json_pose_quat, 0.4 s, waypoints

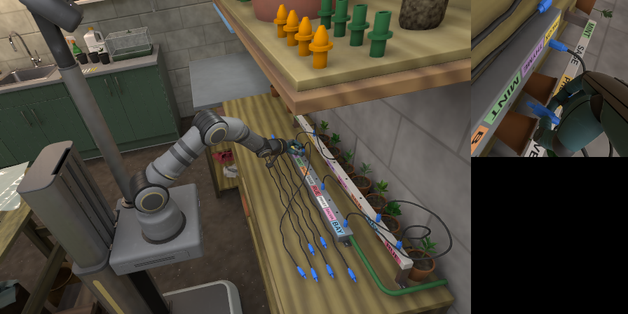R 642 256 75, 83 -31 -46, 36 93 2, 1, tips 15 29 90, 15 49 91, 5 37 52. Base. Camera 288 -665 814, 5 80 -60, 98 -16 -13
{"arm": {"position": [0.642, 0.256, 0.075], "rotation": [0.510, 0.161, 0.840, -0.089], "gripper": 0.001, "thumb": [0.015, 0.029, 0.090], "index": [0.015, 0.049, 0.091], "middle": [0.005, 0.037, 0.052]}, "base": [0.000, 0.000, 0.000]}

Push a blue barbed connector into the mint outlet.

{"arm": {"position": [0.649, 0.251, 0.073], "rotation": [0.522, 0.148, 0.835, -0.092], "gripper": 0.000, "thumb": [0.017, 0.046, 0.079], "index": [0.019, 0.032, 0.080], "middle": [0.005, 0.038, 0.052]}}
